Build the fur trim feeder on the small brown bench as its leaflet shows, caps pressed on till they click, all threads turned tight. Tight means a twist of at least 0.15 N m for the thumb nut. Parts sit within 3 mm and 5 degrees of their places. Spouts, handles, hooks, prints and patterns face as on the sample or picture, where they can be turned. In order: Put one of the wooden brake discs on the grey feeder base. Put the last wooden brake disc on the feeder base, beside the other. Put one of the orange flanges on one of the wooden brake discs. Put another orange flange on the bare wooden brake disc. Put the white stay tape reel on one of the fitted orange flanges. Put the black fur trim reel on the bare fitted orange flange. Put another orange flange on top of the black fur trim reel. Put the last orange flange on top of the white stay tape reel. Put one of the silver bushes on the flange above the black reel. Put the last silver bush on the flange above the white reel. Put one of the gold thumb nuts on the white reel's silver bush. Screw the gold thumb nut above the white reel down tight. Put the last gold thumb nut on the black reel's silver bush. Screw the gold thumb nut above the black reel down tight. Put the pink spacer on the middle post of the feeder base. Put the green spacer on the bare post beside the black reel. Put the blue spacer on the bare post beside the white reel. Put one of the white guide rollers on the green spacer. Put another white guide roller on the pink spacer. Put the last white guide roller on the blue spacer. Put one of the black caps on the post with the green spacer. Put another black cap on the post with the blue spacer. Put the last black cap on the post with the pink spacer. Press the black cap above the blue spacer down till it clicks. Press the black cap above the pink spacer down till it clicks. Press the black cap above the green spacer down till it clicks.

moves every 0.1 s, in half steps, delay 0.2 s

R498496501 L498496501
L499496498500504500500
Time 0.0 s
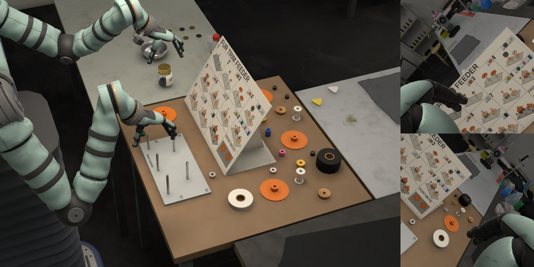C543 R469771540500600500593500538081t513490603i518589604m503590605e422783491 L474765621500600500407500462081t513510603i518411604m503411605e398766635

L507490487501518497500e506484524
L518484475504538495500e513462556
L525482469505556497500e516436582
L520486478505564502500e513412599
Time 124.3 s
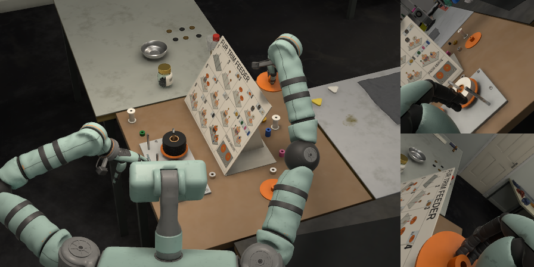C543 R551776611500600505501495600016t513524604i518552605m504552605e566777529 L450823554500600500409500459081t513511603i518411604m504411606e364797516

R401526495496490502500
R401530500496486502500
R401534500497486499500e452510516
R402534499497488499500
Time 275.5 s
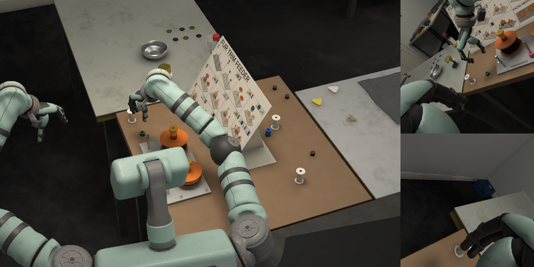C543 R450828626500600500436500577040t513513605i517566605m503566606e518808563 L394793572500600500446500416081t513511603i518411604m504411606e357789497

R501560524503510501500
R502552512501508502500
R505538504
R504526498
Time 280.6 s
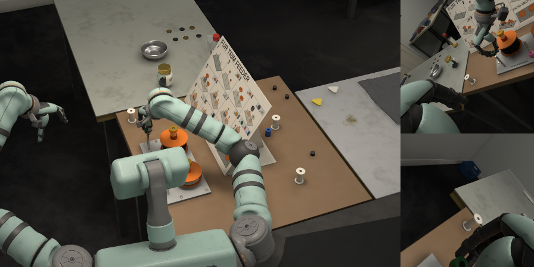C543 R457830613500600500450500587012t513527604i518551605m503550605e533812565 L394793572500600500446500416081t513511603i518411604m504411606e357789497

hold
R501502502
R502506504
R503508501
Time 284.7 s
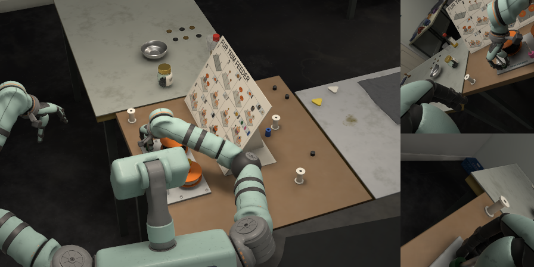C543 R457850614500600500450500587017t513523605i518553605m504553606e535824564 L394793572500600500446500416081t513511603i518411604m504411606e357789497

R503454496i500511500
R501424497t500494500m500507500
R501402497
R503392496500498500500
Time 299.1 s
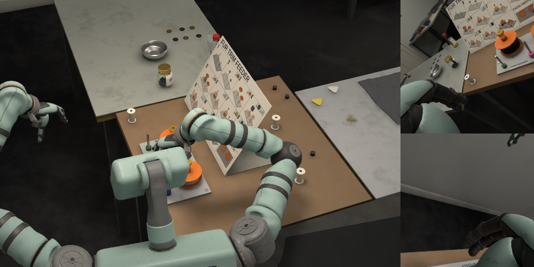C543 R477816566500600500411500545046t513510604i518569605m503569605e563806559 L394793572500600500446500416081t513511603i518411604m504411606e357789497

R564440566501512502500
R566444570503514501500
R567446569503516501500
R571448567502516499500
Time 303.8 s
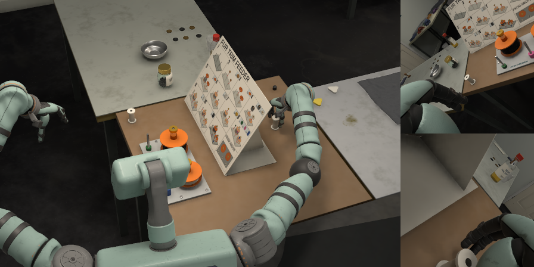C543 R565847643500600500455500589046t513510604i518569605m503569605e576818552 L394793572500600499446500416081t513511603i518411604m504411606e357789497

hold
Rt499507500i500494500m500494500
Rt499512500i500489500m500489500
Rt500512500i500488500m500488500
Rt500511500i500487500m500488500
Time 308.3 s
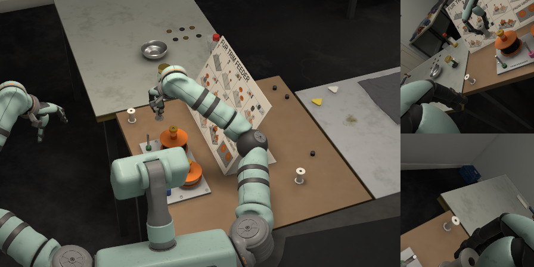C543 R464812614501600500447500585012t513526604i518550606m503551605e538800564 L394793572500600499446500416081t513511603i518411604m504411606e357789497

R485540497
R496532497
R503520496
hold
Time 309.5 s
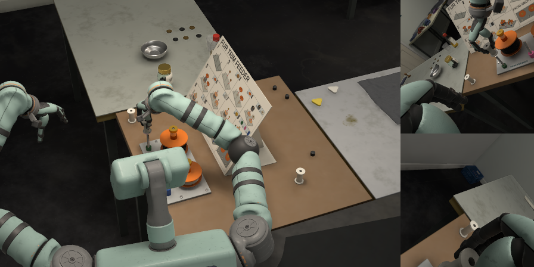C543 R456824613500600500447500585012t513526604i518550606m503551605e532807565 L394793572500600500446500416081t513511603i518411604m504411606e357789497

hold
R502506499
R503514501
R503514501t502511497i499492497
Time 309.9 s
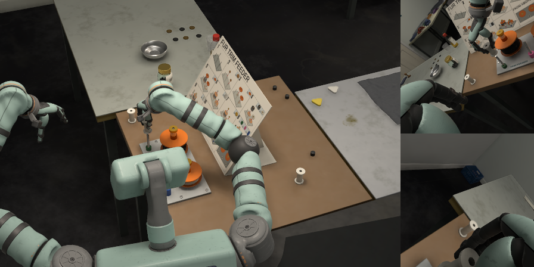C543 R457824613500600500447500585012t513526604i518550606m503551605e532807565 L394793572500600500446500416081t513511603i518411604m504411606e357789497

R502510499
R501506497
R503504496
R503504496
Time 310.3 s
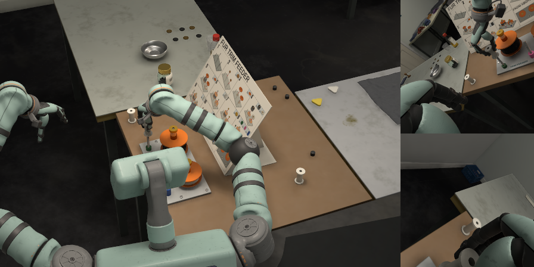C543 R457828614500600500447500585012t513525604i518549605m503551605e533809565 L394793572500600499446500416081t513511603i518411604m504411606e357789497

R504504498
R502502499
hold
hold
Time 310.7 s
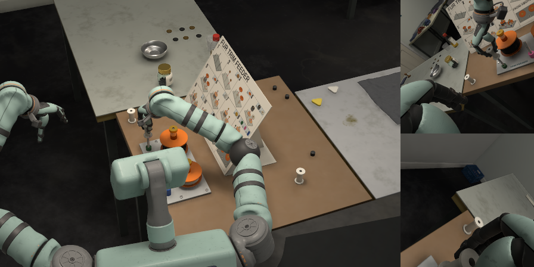C543 R457829614500600500447500585012t513525604i518549605m503551605e533810565 L394793572500600500446500416081t513511603i518411604m504411606e357789497

hold
R504504498
R504514498
R504526498
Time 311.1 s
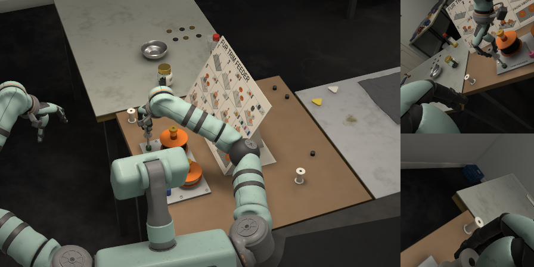C543 R456830614500600500447500585012t513525604i518549605m503551605e533810565 L394793572500600500446500416081t513511603i518411604m504411606e357789497

R504532498
R503536496
R503536496
R502528499
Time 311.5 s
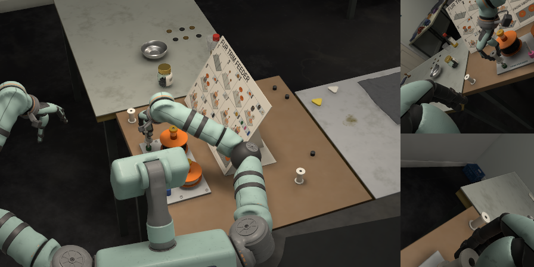C543 R457838614500600500447500585012t513525604i518549605m503551605e535815565 L394793572500600500446500416081t513511603i518411604m504411606e357789497

R502516499
hold
hold
R504498498
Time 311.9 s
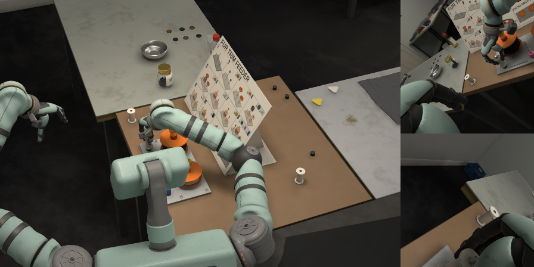C543 R457842614500600500447500585012t513525604i518549605m503550605e535818565 L394793572500600500446500416081t513511603i518411604m504411606e357789497

hold
hold
hold
R501498497500498500500t500506499i500496499m500499500
Rt500501500i500499500m500499500
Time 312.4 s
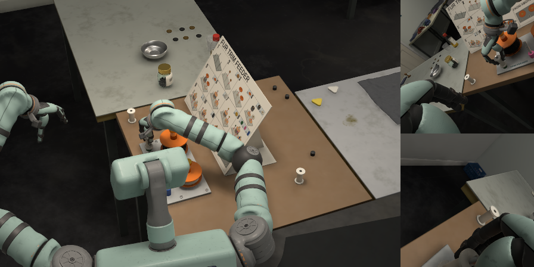C543 R457842614500600500447500585012t513525604i518549605m503550605e535818565 L394793572500600500446500416081t513511603i518411604m504411606e357789497

Rt500499500i500501500m500501500
Rt500499500i500502500m500502500
Rt500498500i500502500m500503500
R504494498t500497500i500503500m500503500
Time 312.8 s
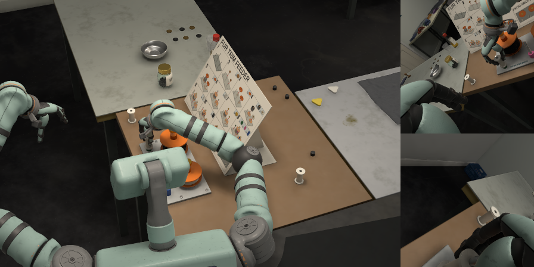C543 R457842614500600500446500584015t513524604i518551606m503551605e535818565 L394793572500600500446500416081t513511603i518411604m504411606e357789497

R504476498t500492500i500511500m500509500
R501458497t500489500i500514500m500512500
R503442496t500492500
R508434494500498500500m500506500
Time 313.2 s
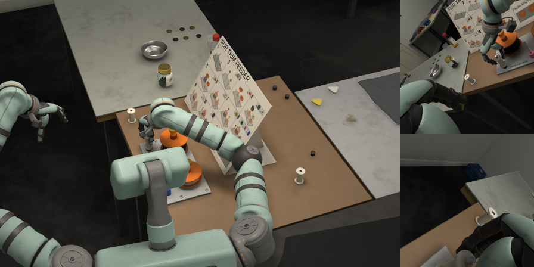C543 R457840614500600500446500584027t513519604i518558606m503558605e535817565 L394793572500600499446500416081t513511603i518411604m504411606e357789497

R523438484
R541446470500496500500i499500500
R557452459500496500500
R568458449500496500500
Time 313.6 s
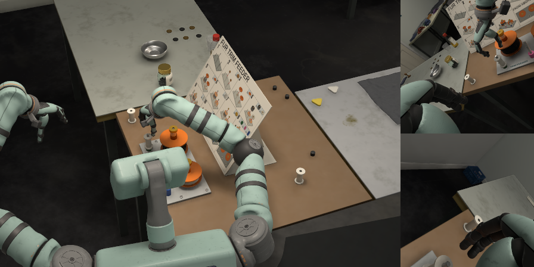C543 R461826610500600500444500583041t513512604i518566606m503566605e539809565 L394793572500600500446500416081t513511603i518411604m504411606e357789497

R573462446500496500500
R570464448498494501500
R562470454
R552476462497498499500
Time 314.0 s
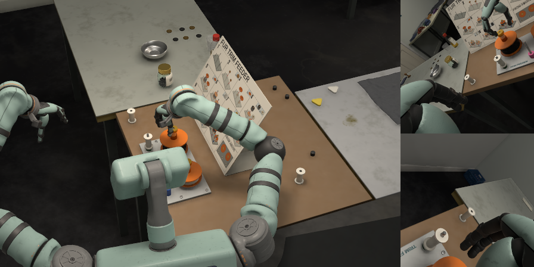C543 R474819601500600501442499582041t513512604i517566606m503566605e551806563 L394793572500600500446500416081t513511603i518411604m504411606e357789497

R537482472
R526486480
R515492490
hold
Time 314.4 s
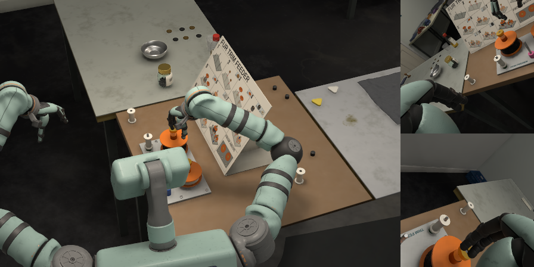C543 R484814594500600500441499581041t513512604i517566606m503566605e562803559 L394793572500600500446500416081t513511603i518411604m504411606e357789497

hold
hold
hold
hold
B501501496
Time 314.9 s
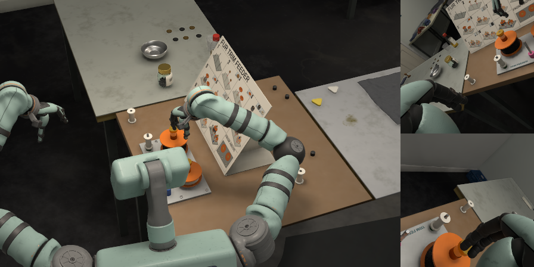C543 R485814593500600500441500581041t513512604i517566606m503566605e564802558 L394793572500600499446500416081t513511603i518411604m504411606e357789497

B503505484
B505510468
B508514454
B511518443
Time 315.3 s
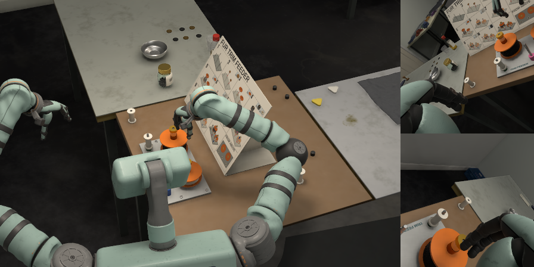C543 R489814593500600500444500583041t513512604i517566606m503566605e566802557 L397793575500600500443500418081t513511603i518411604m504411606e357789500

B512520435
B512520433
B512519436
B511517444
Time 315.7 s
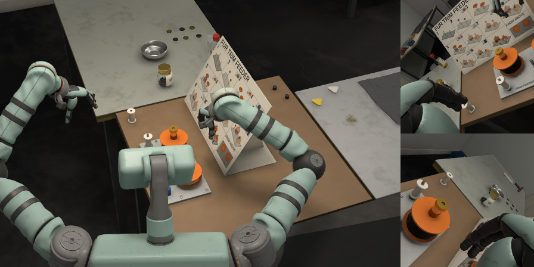C543 R508814594500600500459500591041t513512604i517566606m503566605e576802545 L415793593500600499429500429081t513511603i518411604m504411606e362789524

B508513455
B505509470
B502504487
hold
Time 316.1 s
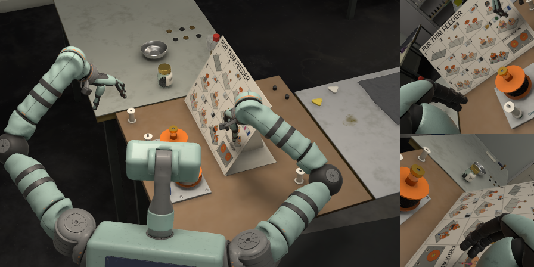C543 R525814592500600500474500597041t513512604i517566606m503566605e586802531 L433793605500600499419499441081t513511603i518411604m504411606e370789547

hold
hold
hold
hold
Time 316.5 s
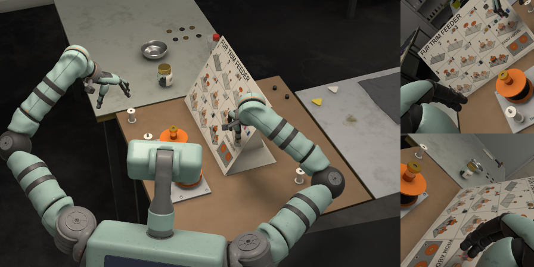C543 R527814591500600500475500597041t513512604i517566606m503566605e587802529 L434793605500600500419500442081t513511603i518411604m504411606e372789550

hold
hold
L502508512t500491501i499505501m500505499
L504522529500498500500t500485501i500510501m500510499
L507538548500496500500t500485501i500512501m500512500
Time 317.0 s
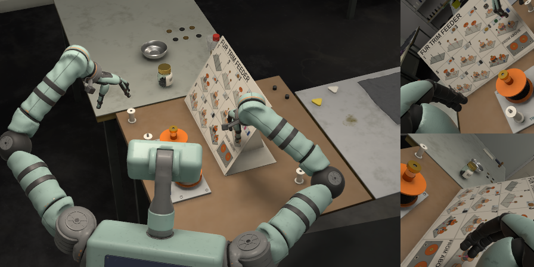C543 R527814591500600500475500597041t513512604i517566606m503566605e587802529 L434793605500600500419500442081t513511603i518411604m504411606e372789550

L509550561500496500500t500488500i500512500m500513500
L511554569502494499500t500495500i500510500m500511500
L511556573503492501500t500496500i500504500m500505500
L509558574503492501500i500499500m500500501
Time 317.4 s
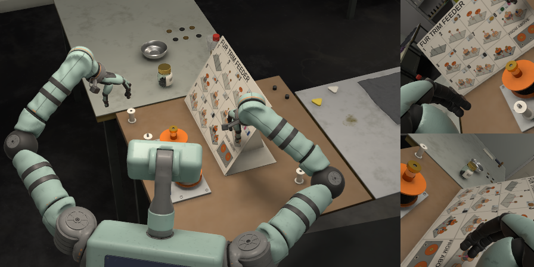C543 R527814591500600500475500597041t513512604i517566606m503566605e587802529 L435801616500600499420499440059t513495605i518424606m504423605e376793554

L508560572503490501500t500493500i500502500m500501500
L510560571503490501500t500499500i500502500m500502500
L510560571502492499500t500497500
L508560568502494499500t500502500i500501500
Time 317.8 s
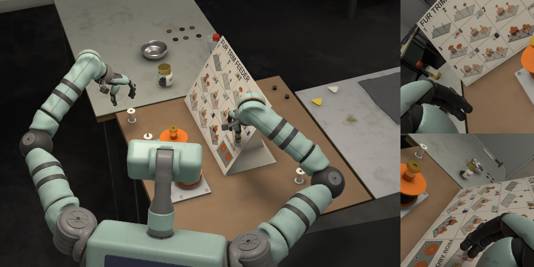C543 R527814591500600500475500597041t513512604i517566606m503566605e587802529 L438816634500600499424499435048t513489605i518429606m504429605e387801563

L506560560503496501500i500501500m500501500
L507556544503496501500
L505550527
L501538511
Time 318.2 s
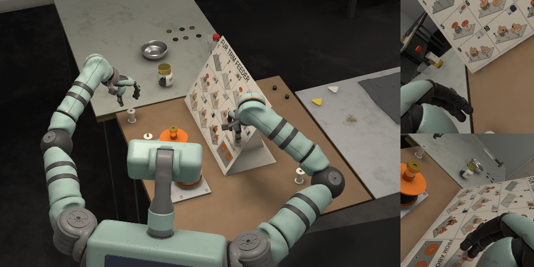C543 R527814591500600500475500597041t513512604i517566606m503566605e587802529 L439828648500600499426500432047t513489605i518430606m504430605e397805568

L500526500
L500512496
hold
hold
